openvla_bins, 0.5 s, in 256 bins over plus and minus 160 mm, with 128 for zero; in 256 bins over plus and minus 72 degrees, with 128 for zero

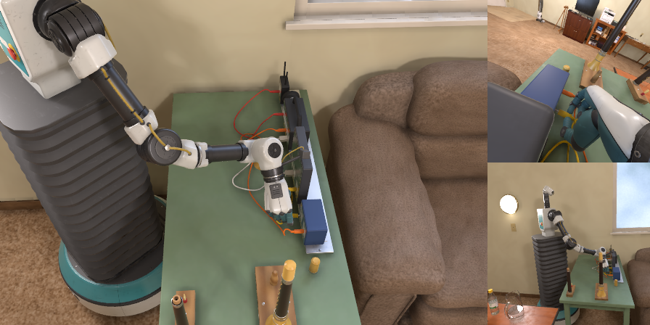R 138 165 1338, 28 64 71, 2 74 -67, 1, tips 19 35 106, 19 56 108, 7 45 63, -10 43 56, -22 42 51. Base. Camera 1922, 1 -65 -76

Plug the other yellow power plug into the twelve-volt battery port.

130 128 128 128 128 128 0 128 128 128 128 128 128 128 128 128 128 128 128 128 128 128 128 128 128
